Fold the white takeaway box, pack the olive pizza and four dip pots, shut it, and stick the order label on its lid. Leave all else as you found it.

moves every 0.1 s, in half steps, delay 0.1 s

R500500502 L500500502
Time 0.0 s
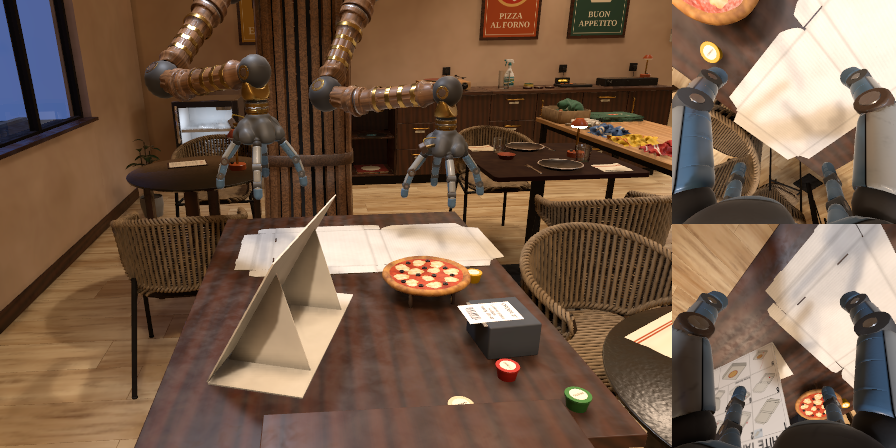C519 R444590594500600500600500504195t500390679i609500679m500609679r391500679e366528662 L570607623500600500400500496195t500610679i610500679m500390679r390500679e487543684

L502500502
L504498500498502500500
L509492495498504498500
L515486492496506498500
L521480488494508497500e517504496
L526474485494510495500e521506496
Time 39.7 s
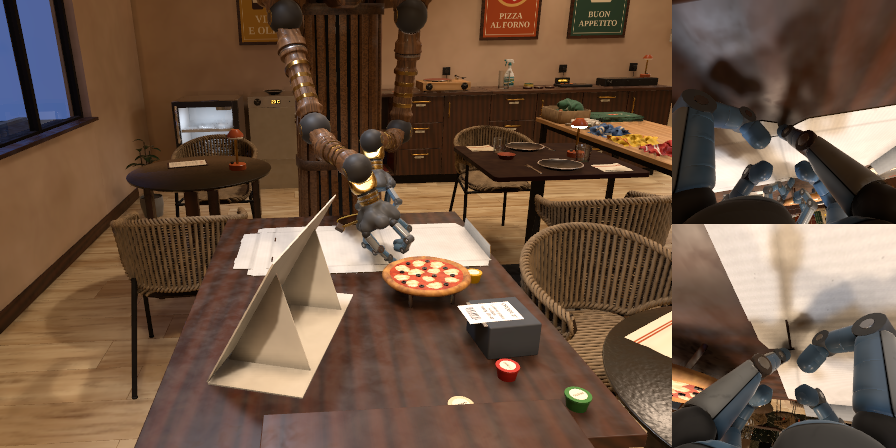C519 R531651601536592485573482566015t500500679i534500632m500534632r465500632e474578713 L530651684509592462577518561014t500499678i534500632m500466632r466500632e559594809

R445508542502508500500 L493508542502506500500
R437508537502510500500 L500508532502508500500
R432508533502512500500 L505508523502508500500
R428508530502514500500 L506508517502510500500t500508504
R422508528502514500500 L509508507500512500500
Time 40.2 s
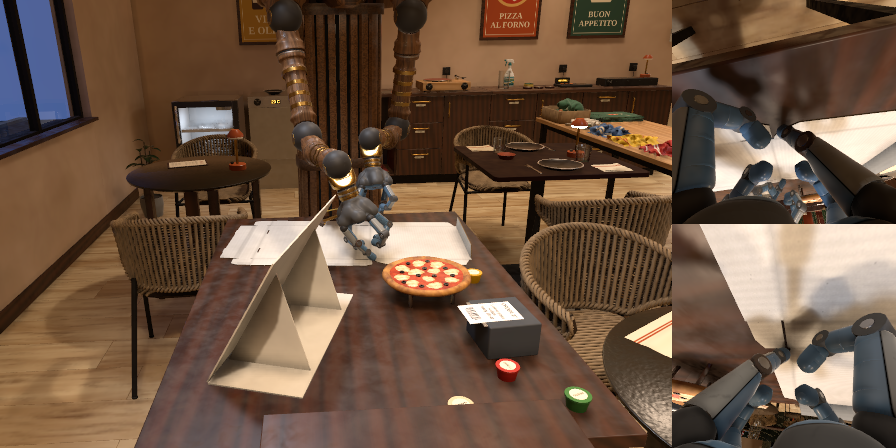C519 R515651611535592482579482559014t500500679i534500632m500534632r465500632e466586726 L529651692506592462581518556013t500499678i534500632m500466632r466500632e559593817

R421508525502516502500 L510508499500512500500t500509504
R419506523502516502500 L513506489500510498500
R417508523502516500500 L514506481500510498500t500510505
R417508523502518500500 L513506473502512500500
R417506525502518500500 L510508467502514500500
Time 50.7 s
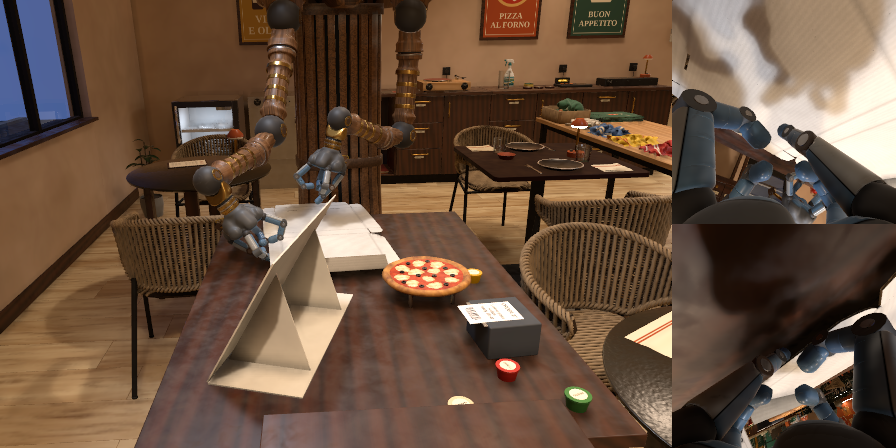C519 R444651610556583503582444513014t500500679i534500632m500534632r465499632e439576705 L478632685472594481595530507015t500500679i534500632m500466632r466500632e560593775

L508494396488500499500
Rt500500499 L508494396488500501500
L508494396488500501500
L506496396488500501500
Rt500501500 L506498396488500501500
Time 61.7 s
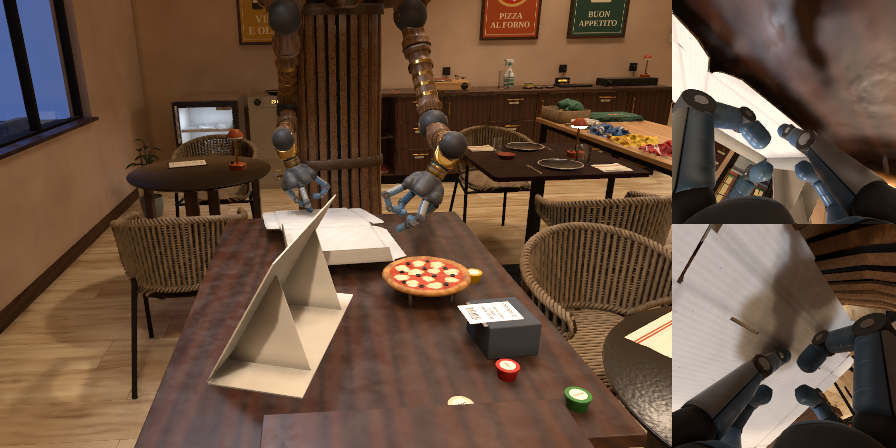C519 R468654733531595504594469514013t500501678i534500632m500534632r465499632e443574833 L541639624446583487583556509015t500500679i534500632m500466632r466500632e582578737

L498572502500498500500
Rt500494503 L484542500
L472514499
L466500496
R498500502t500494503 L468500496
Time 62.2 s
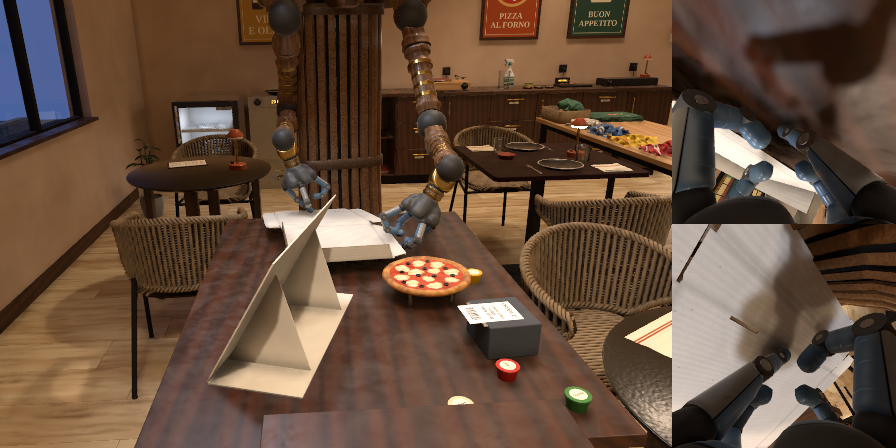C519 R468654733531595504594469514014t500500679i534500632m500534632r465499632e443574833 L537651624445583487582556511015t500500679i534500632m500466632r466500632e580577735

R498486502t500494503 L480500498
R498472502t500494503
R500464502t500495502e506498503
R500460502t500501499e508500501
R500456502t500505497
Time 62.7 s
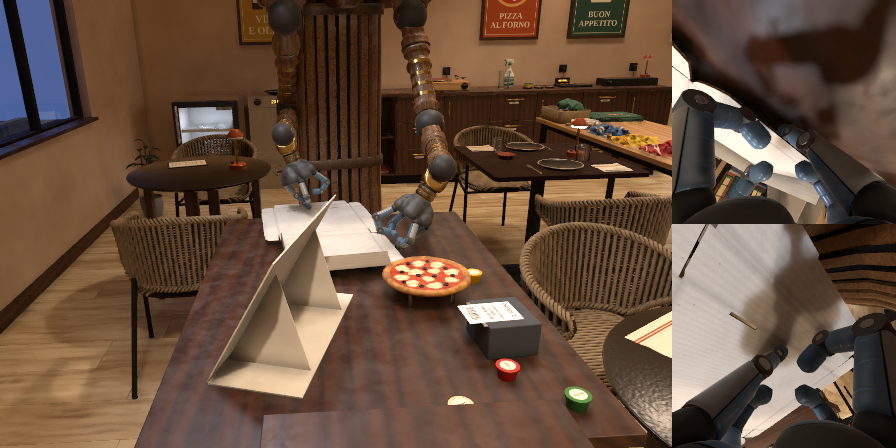C519 R468647733531595504594469514020t500494682i534500632m500534632r465499632e444574834 L533651623446583487582556511015t500501679i534500632m500466632r466500632e579577735

R500454502 Lt500499500
R500452502
R503454494
R510472461496500500500t500501500
R519490424492498499500e508544432
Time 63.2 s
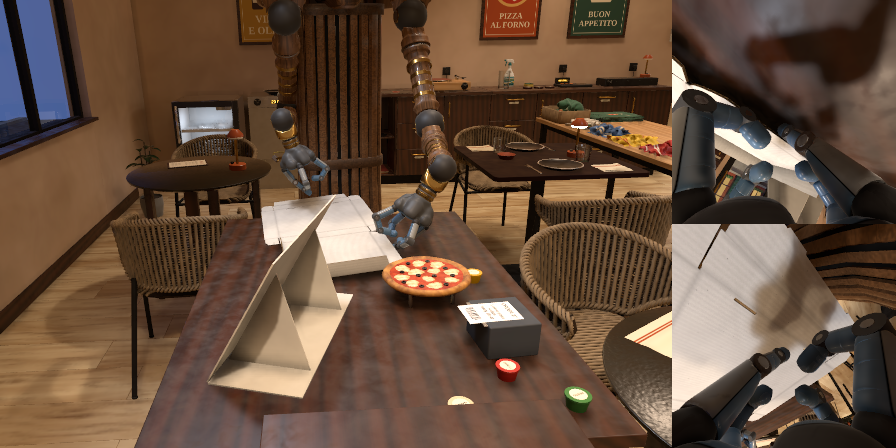C519 R469634729531595503594469514015t500499679i534500632m500534632r465499632e443576831 L533651623446583487582556511015t500501679i534500632m500466632r466500632e579577735

R521496406492498497500
R521496404490500497500
R523496406490500499500
R522496408490500499500
R520496408488500499500
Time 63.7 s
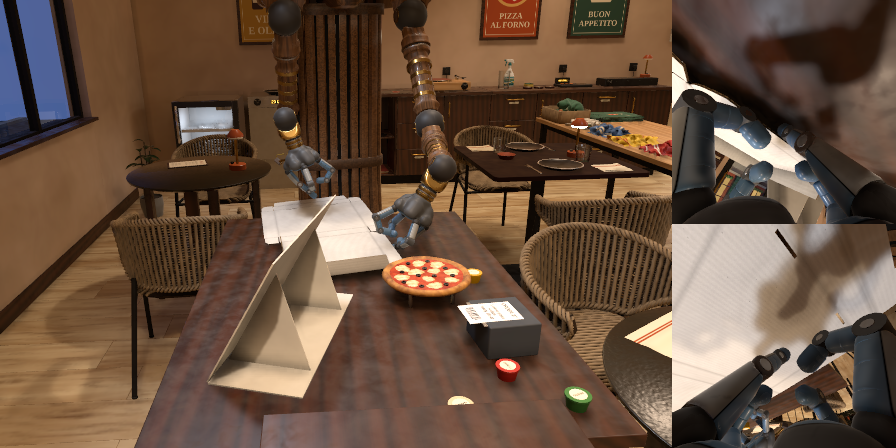C519 R475633705532595496593469517014t500500679i534500632m500534632r465499632e445588807 L533651623446583487582556511015t500500679i534500632m500466632r466500632e579577735

R521494406488500499500
R523494406488500499500
R522496408488500499500
R520496408488500499500 Lt500500499
R521494406488500499500
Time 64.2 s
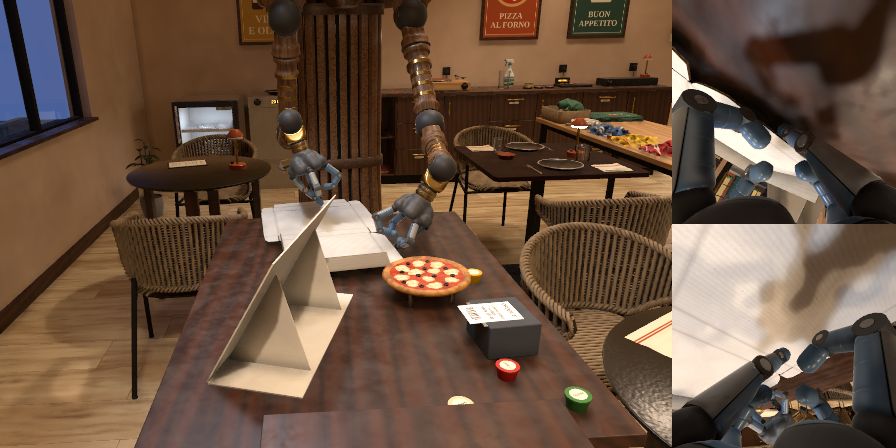C519 R481631679533593487593469520014t500500679i534500632m500534632r465499632e447594785 L533651623446583487582556511015t500500679i534500632m500466632r466500632e579577735

R522494408488500499500 Lt500499499
R522496408488500499500 Lt500499499
R520496408488500499500 Lt500498499
R520496408490500499500
R520500408490500499500 Lt500497499
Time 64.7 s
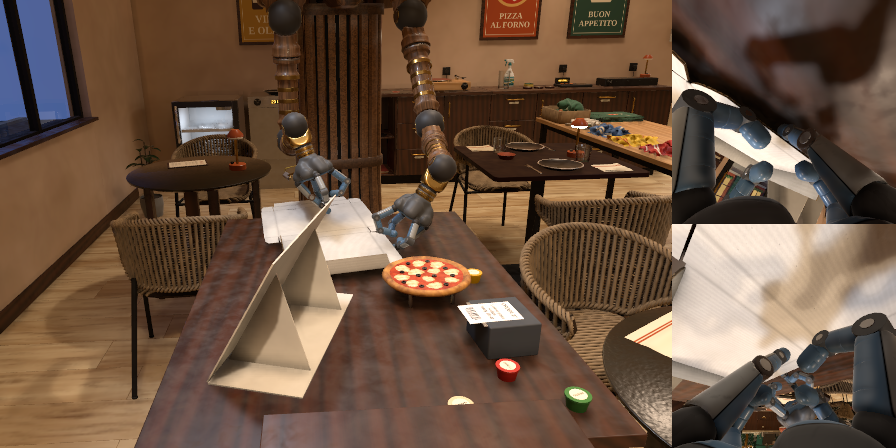C519 R487630652535591479592470524014t500500679i534500632m500534632r465499632e450595763 L533651623446583487582556511015t500500678i534500632m500466632r466500632e579577735

R522506412490500499500 Lt500498499
R525518418490500499500 Lt500499500
R527534424
R528550429496502500500 Lt500501500
R529558439
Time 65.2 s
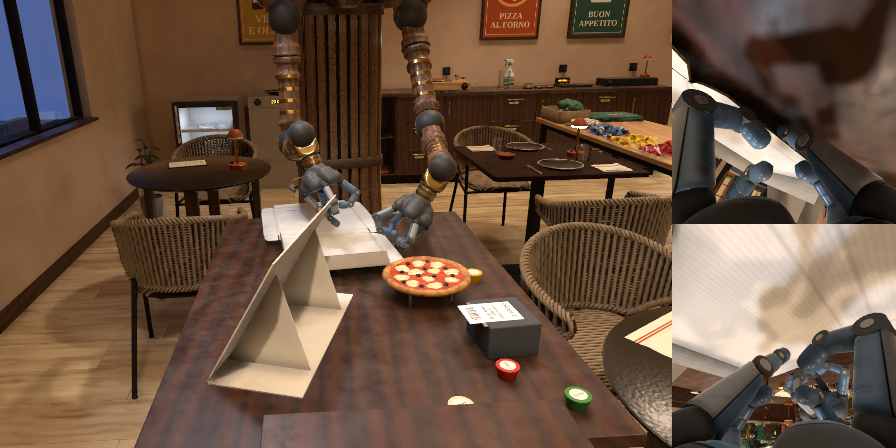C519 R494635628536590474592471526014t500500679i534500632m500534632r465499632e453593745 L533651623446583487582556511014t500499678i534500632m500466632r466500632e579577735

R518550466
R505538492496500500500 Lt500499500
R500534504 Lt500498499
R499534506 Lt500498500
R500534504 Lt500499500
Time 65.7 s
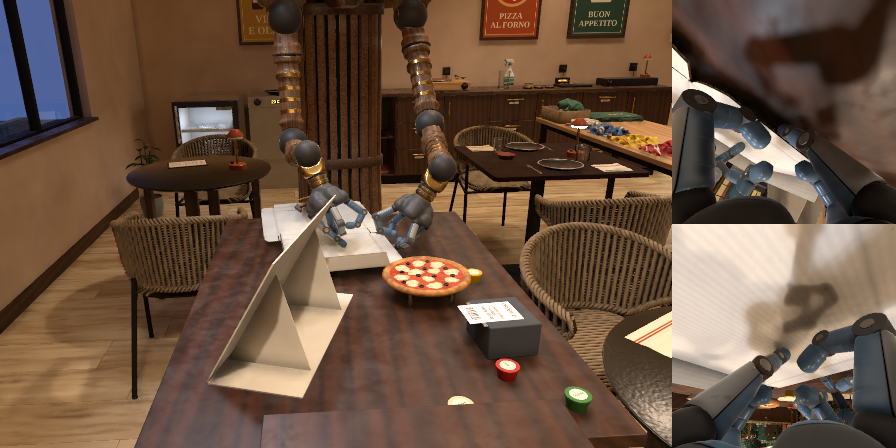C519 R498647621536589473592471526014t500500679i534500632m500534632r465499632e454593743 L533651623446583487582556511014t500500678i534500632m500466632r466500632e579577735

R500536504
R502540504t500497501 Lt500499500
R505542507502500500500t500496502
R507536509t500492504 Lt500497498
R505524509t500488507 Lt500494496
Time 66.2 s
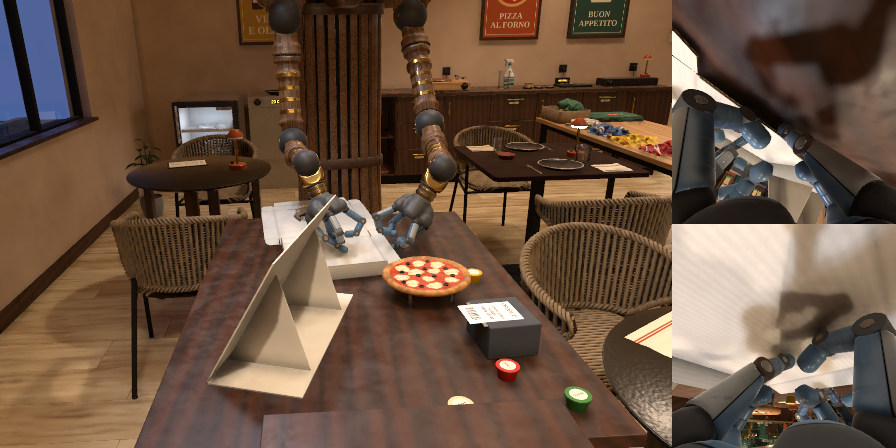C519 R497653620537589472592470526003t500511671i534500632m500534632r465499632e454593743 L533651623445583487582556511016t500501680i534500632m500466632r466500632e579577735

Rt500486509 Lt500496497
Rt500483511 Lt500497498
Rt500481512
L500494502500500498500t500497498
Rt500477512 L498488504500500496500
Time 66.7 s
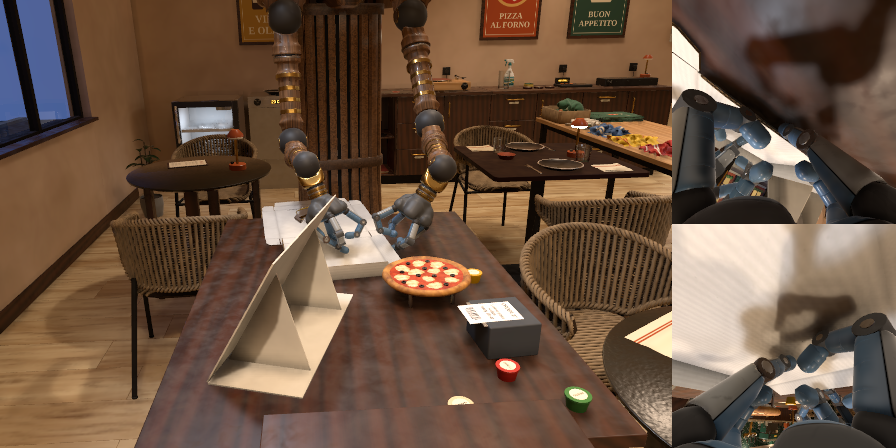C519 R497653621537589472592470526003t500512672i534500632m500534632r465499632e454593743 L533651623446583487582556511017t500502680i534500632m500466632r466500632e579577735

R503522508t500474513 L494484503t500495497
Rt500473514 L490482501500500496500t500494497
Rt500473515 L482484500501500492500t500489494
Rt500471515 L476486499501502492500t500486493
Rt500470515 L470490497501502492500t500482491
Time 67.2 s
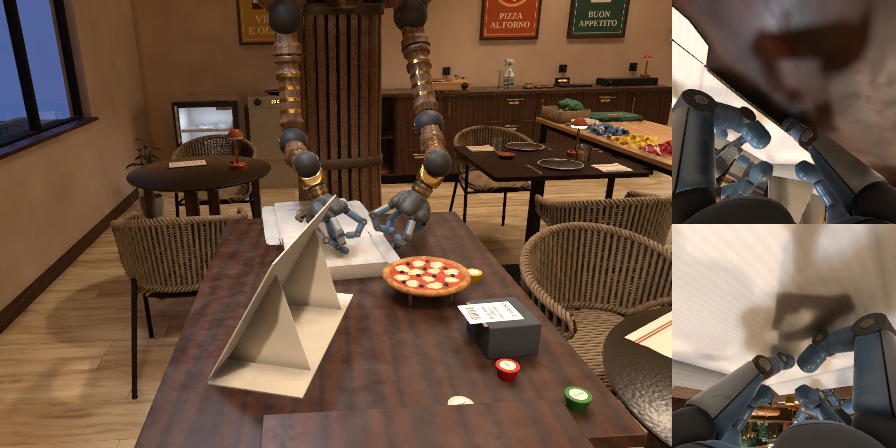C519 R498652621537589472592470526006t500509673i534500632m500534632r465499632e454593743 L531649623450586488585551511027t500512684i534500632m500466632r466500632e577577734

Rt500470514 L466494496501500492500t500479489
Rt500468514 L472498499t500477488
Rt500468514 Lt500476487
Lt500475486
Rt500470513 Lt500479488
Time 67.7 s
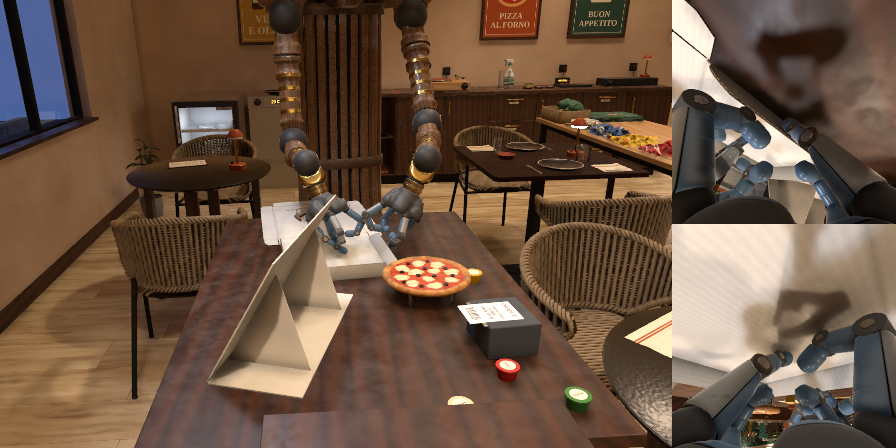C519 R497652621537589472592470526010t500504675i534500632m500534632r465499632e454593743 L528648622455588488588546512023t500508683i534500632m500466632r466500632e576576733

Rt500469514 Lt500478487
Rt500468514 Lt500478486
Rt500470514 Lt500478486
Rt500468514 Lt500478486
Rt500466514 Lt500478486
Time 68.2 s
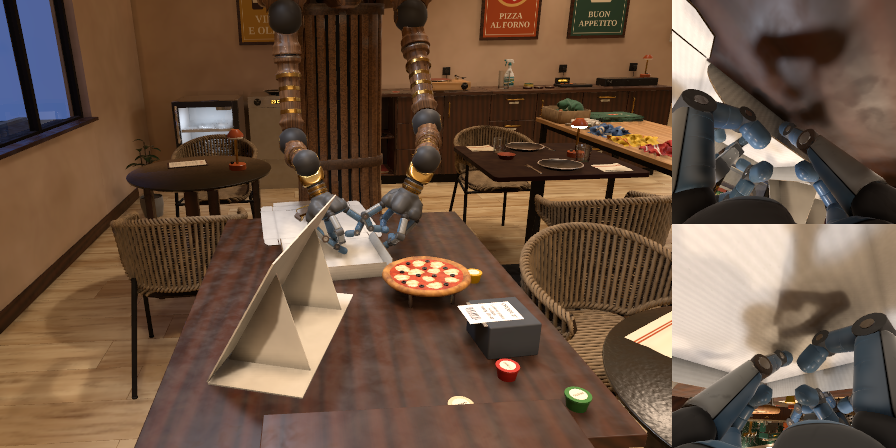C519 R497651621537589472592470526010t500505676i534500632m500534632r465499632e454593743 L527648622455588488588546512017t500503680i534500632m500466632r466500632e576576733

Rt500465514 Lt500478486
Lt500479486
Rt500468514
Rt500465515
hold
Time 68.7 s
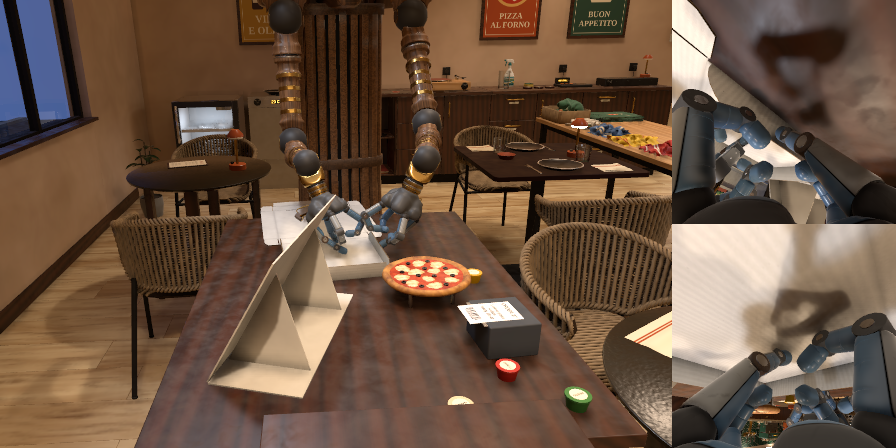C519 R498651621537589472592470526011t500503675i534500632m500534632r465499632e454593743 L527648622455588488588547512008t500493675i534500632m500466632r466500632e576576733

Rt500468514 L492500501
Rt500470513
Lt500491493
hold
Rt500470513 Lt500493494
Rt500471513 Lt500494495
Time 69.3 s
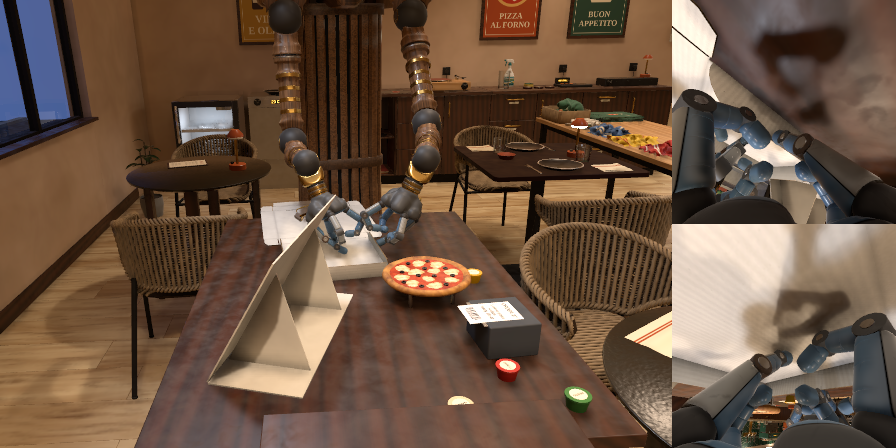C519 R497652621537589472592470526010t500504675i534500632m500534632r465499632e454593743 L527648622454588488588547512005t500490673i534500632m500466632r466500632e576576733

Rt500472513 L486502498500500498500t500495496
Rt500474513 L472506495t500499500
L466510494500502496500t500501501
Rt500471513 L470516495t500501501
L474522495500500496500t500501500
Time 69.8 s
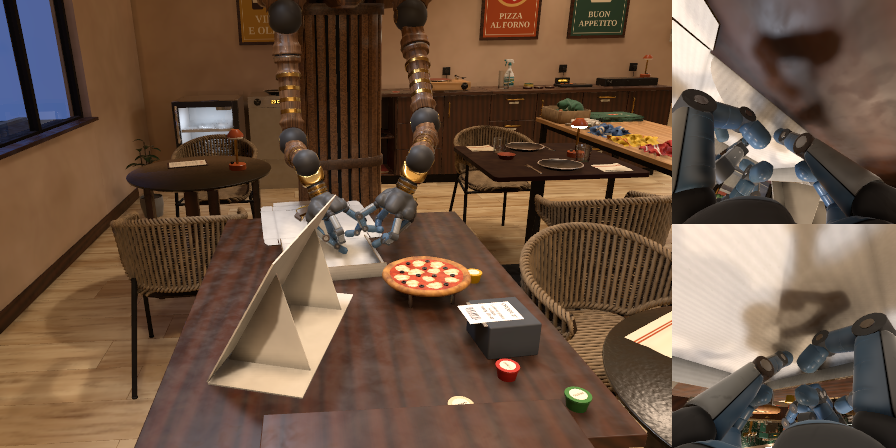C519 R497651621537589472592470526009t500505676i534500632m500534632r465499632e454593743 L522648621457589489589545511008t500493675i534500632m500466632r466500632e574575730

Rt500469513 L474528497t500502501
Rt500468513 L478528500t500503502
L486524502t500507504
Rt500471513 Lt500506504
Rt500472513 L496512504t500508505
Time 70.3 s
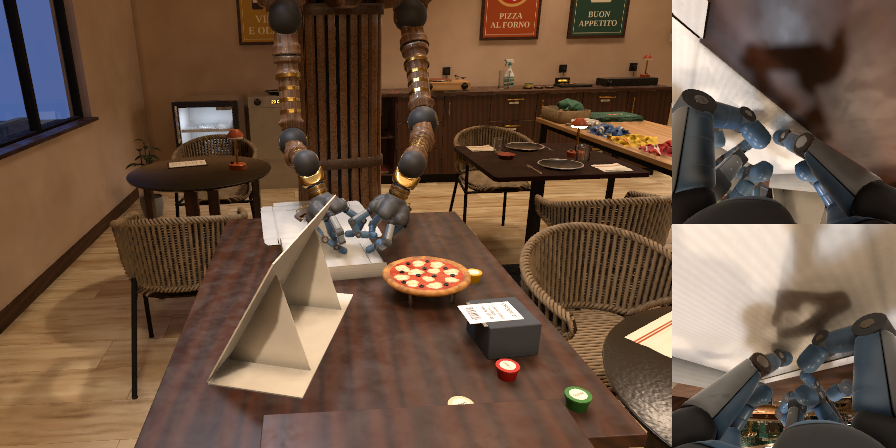C519 R497652621537589472592470526010t500504675i534500632m500534632r465499632e454593743 L519652621457590489589544511006t500491673i534500632m500466632r466500632e572574728

Rt500473513 Lt500509506
Rt500474513 Lt500511507
Rt500475513 Lt500512507
R501504506 L494490501t500514508
R501464506t500472513 L486456500t500515508
R484438516504500502500t500474511 L496434504t500515508
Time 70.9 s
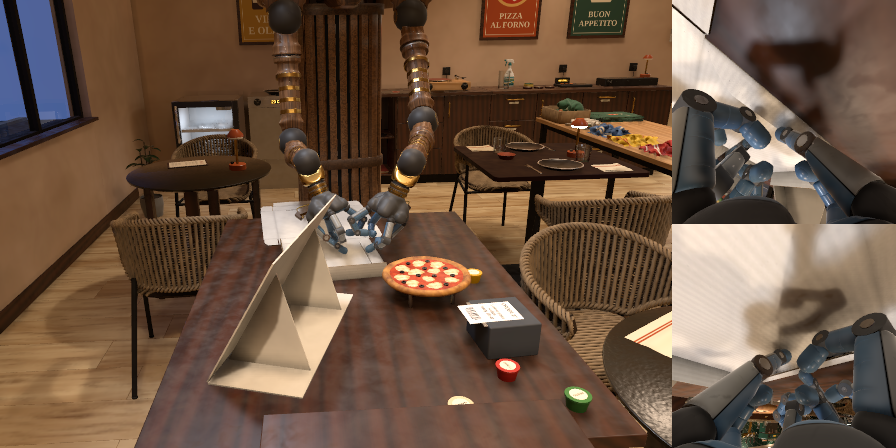C519 R498648621537589473592470526026t500488684i534500632m500534632r465499632e454593743 L517647620457590489589544511016t500501679i534500632m500466632r466500632e572574729

R466436536508500503500t500491503 L515432514498500498500
R448448554510500503500t500512496 L539448527496500498500t500504502
R436460565512500501500t500518493 L560466535496500496500t500497499
R430466571514500502500t500517493 L563476547497496494500t500493497
R429470573516500502500t500510495 L550482560497494492500t500493496
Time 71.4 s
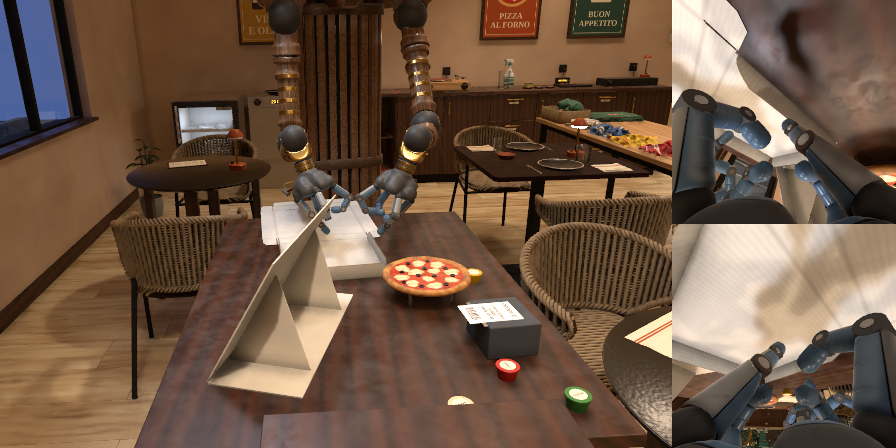C519 R483634635535592480593470523019t500495681i534500632m500534632r465499632e451594750 L528633627461591485591541511021t500507682i534500632m500466632r466500632e576580739

R448480554512500501500t500505497 L530486576497490492500t500496498
R475492525 L512488586495488489500t500497498
L504494569497490492500
L500500534
L501504508502498498500
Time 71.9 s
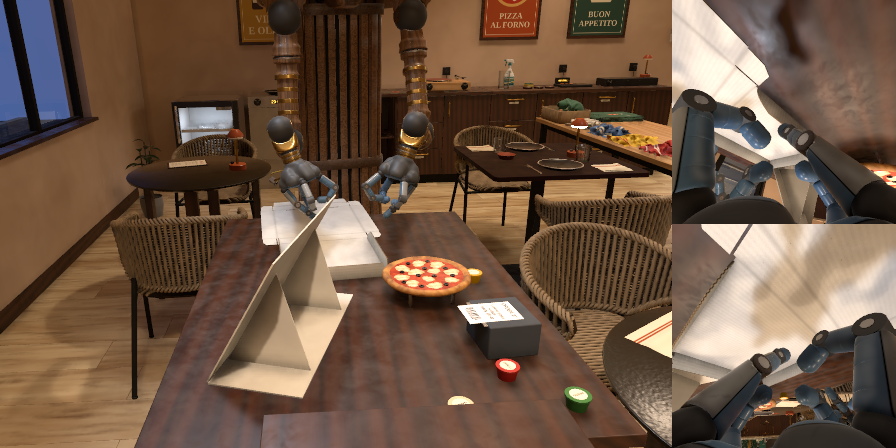C519 R476631642534593485593469521014t500500678i534500632m500534632r465499632e450595753 L532630643468592478592536517015t500500679i534500632m500466632r466500632e574589758

hold
hold
R500496504 L502496504
R500484504e500482498 L502484502e504482498
R500468502e500464498 L500470500e504464498
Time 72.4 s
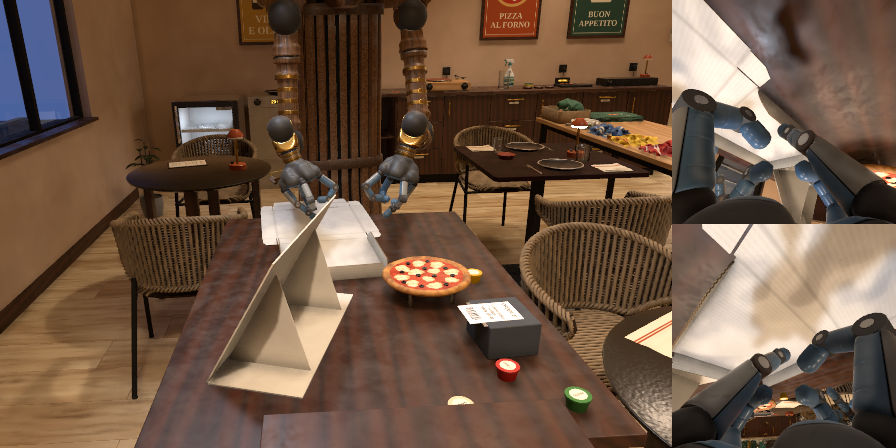C519 R476629642534593485593469521014t500500679i534500632m500534632r465499632e450593753 L532628643469593479592535518015t500500679i534500632m500466632r466500632e574588757

R502456502e498456496 L500456502e502456498
R500452502e498458496 L500452504e500458498
R500454502e500458496 L500454502e500458498
R502458502e500458496 L500460502e500458498
R500460502e500458496 L500460502e500458500
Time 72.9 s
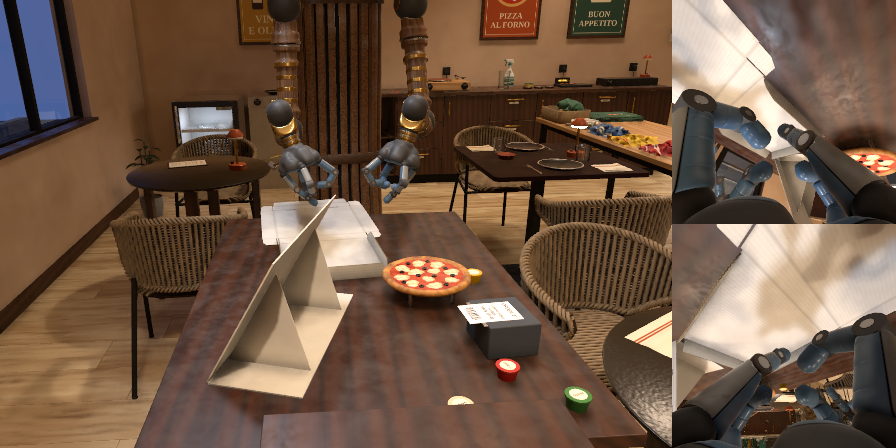C519 R477617642534593485593469521014t500500678i534500632m500534632r465499632e450582752 L532616643469593479592535518015t500500679i534500632m500466632r466500632e574576757

R498460502e500458498 L500460502e500458500
R502464502e500458498 L500462502e500458500
R500474502e500460502 L500474502e500460502
Re500476502 L500490502e500478502
hold
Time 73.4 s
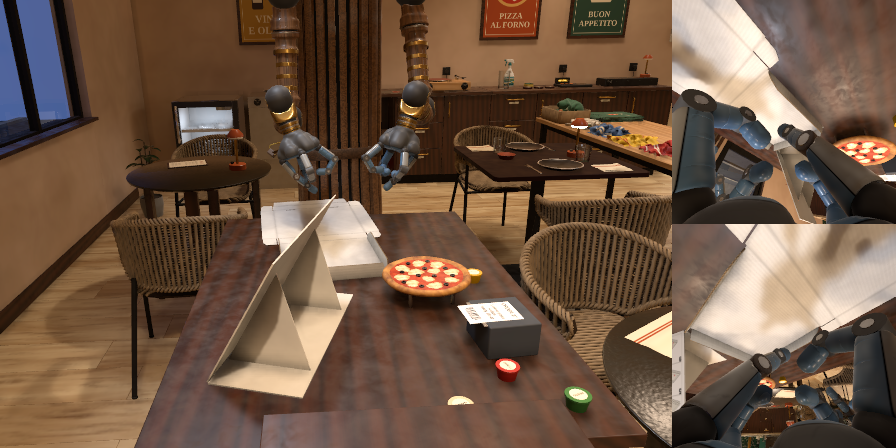C519 R476608642534593485593469521014t500500678i534500632m500534632r465499632e450572753 L532608643469593479592535518015t500500679i534500632m500466632r466500632e574566757

hold
hold
hold
B499500499
B495497491
B487492476
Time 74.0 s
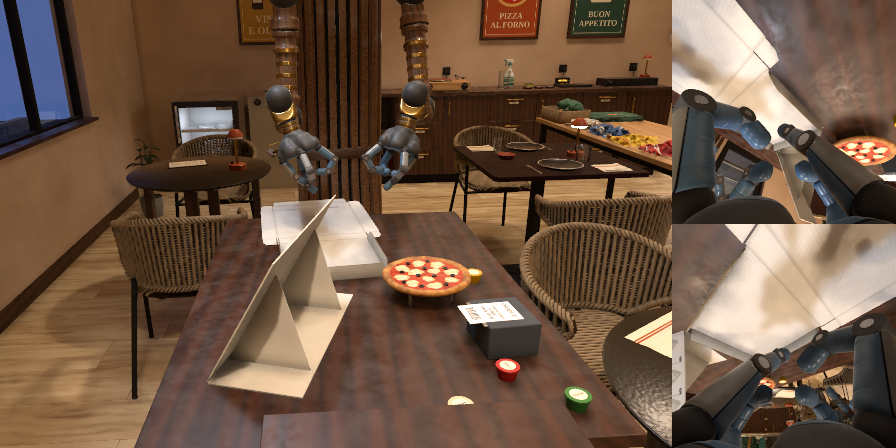C519 R476609642534593485593469521014t500500678i534500632m500534632r465499632e449572754 L531608643469593479592535518015t500500679i534500632m500466632r466500632e573566757

B479487459
B472484446
B467481438
B465480435
R502500502500500500500 B467482438
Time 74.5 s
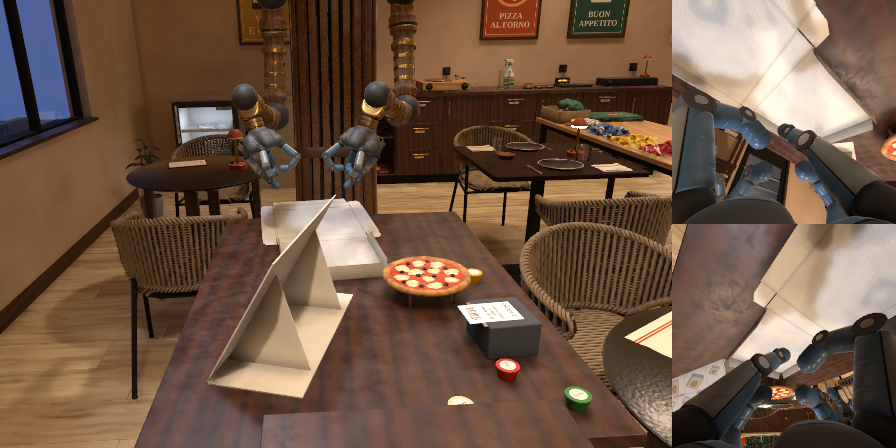C519 R436609663531593479595469503014t500500678i534500632m500534632r465499632e429572780 L491608653465593486594535500015t500500679i534500632m500466632r466500632e551566758

B472485446
B479488458
B487492473
hold
hold
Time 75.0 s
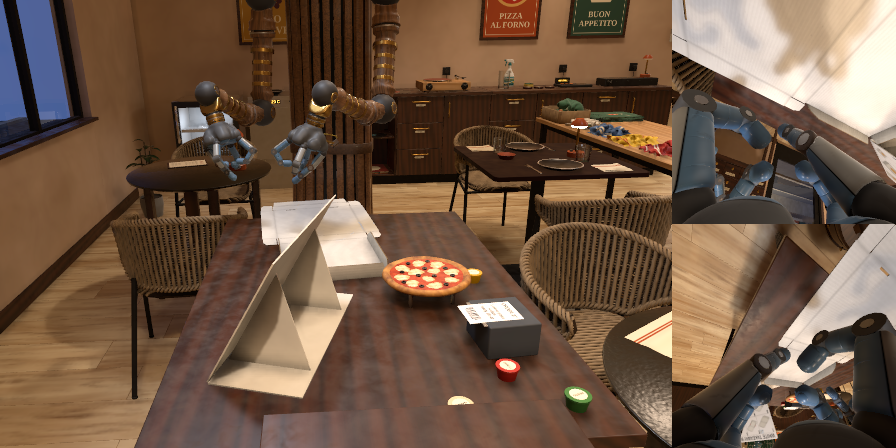C519 R406608686527593474594469488014t500500679i534500632m500534632r465499632e419572798 L459607668464593491593534485015t500500679i534500632m500466632r466500632e537566760

hold
hold
hold
hold
hold
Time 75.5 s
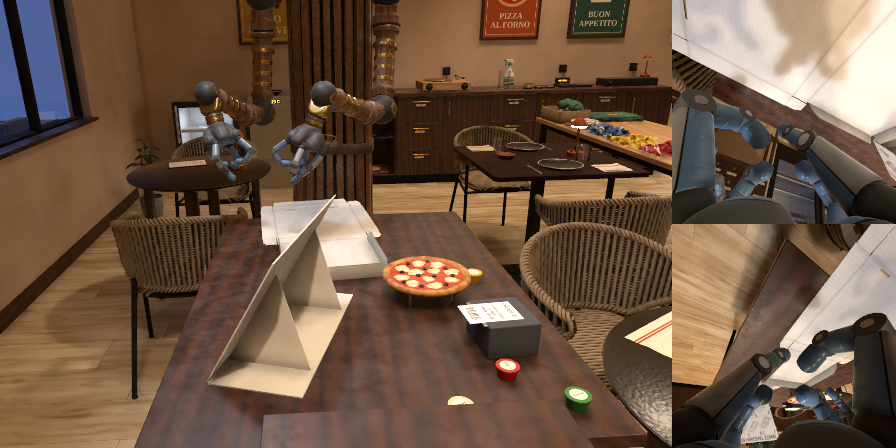C519 R406609685527593474594469488014t500500679i534500632m500534632r465499632e419572798 L459608667464593491593535486015t500500679i534500632m500466632r466500632e538566760

hold
R540514506504494500500 L535514526502492500500
R577530513506488499500 L569528552504484502500
R593534518508488499500 L583534564504480502500
R591532518508488499500 L584532562504480500500
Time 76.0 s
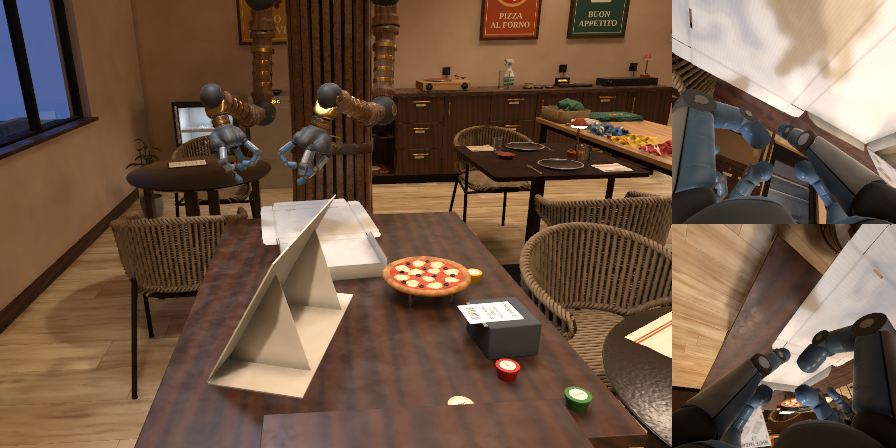C519 R417613687529594479595469493014t500500679i534500632m500534632r465499632e421572800 L469611674463592490593536493015t500500679i534500632m500466632r466500632e540570775

R589534514508486499500 L580534559506480501500
R587536512508486497500 L580536559506480501500
R587534514506488497500 L580536559504480500500
R589532516506488499500 L582534559504480500500
R589534516508486499500 L582534561506480501500
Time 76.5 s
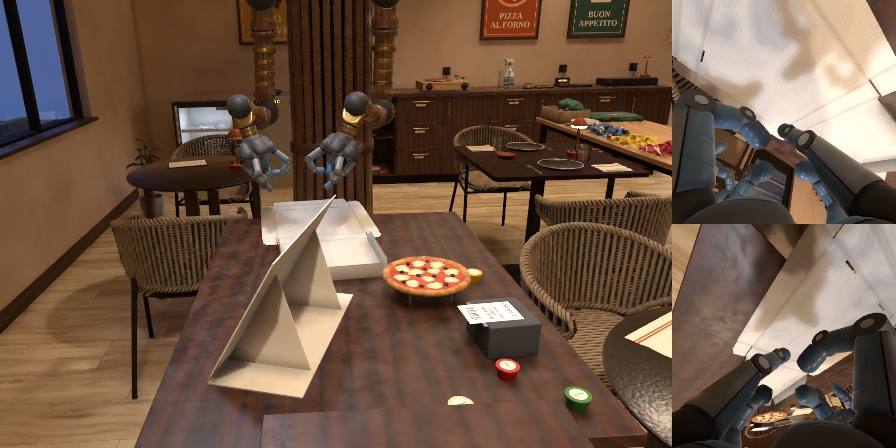C519 R441622691532594490595468502014t500500679i534500632m500534632r465499632e424572801 L490620690464592486592538512015t500500679i534500632m500466632r466500632e539573802

R589534514508486497500 L580534561506480501500
R589534514508488497500 L580534559506480501500
R587536514506488499500 L580534559504480500500
R583540513506488499500 L580534559504480498500e504486569
R577548515504490498500 L578534559504480498500e521486565
